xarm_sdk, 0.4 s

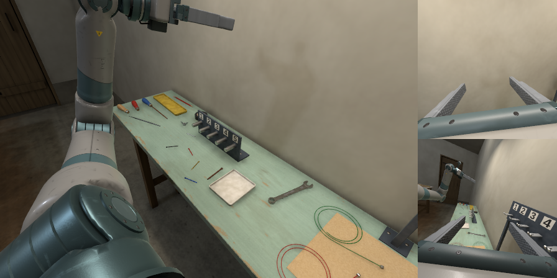R 487 -108 340, 31 95 -11, 95 -29 12, 128. L 491 543 459, 96 -15 -24, -15 -99 2, 128. Camera 107 70 538, 50 64 -59, 79 -62 0
right.set_servo_cartesian([487.0, -107.7, 340.1, 132.3, -80.7, 120.0])
right.set_gripper_position(850)
left.set_servo_cartesian([491.1, 543.4, 458.5, 174.0, -76.2, -2.7])
left.set_gripper_position(850)

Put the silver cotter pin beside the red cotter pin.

right.set_servo_cartesian([487.0, -108.3, 340.4, 132.3, -80.7, 120.0])
left.set_servo_cartesian([485.4, 549.7, 446.4, 166.2, -75.3, 4.8])
left.set_gripper_position(782)
